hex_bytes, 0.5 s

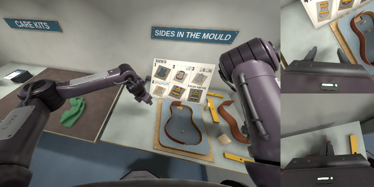R 601 577 188, 38 92 -13, -33 0 -94, 2. L 38 508 412, 31 90 31, 71 0 -71, 70. Base. Camera 1453, 0 73 68, 100 0 0

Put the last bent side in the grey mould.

93F7FA51B800800800FFF8008008008008008005DD800800800
